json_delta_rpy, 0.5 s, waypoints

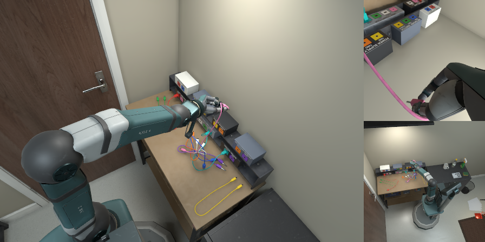R 164 -582 415, -41 -88 -26, 91 -38 -16, 0, tips 17 37 124, 16 58 125, 7 45 63. Base. Camera -216 -138 977, 54 -36 -76, -52 -85 3

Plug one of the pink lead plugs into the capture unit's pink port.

{"arm": {"position": {"x": 44.0, "y": 20.7, "z": 85.5}, "rotation": {"roll": 0.0, "pitch": 26.6, "yaw": 14.4}, "grip": 0.01, "thumb": {"thumb_x": 1.1, "thumb_y": 22.8, "thumb_z": -9.0}, "index": {"index_x": 4.4, "index_y": -20.9, "index_z": -8.9}, "middle": {"middle_x": 0.0, "middle_y": 0.2, "middle_z": -0.2}}}
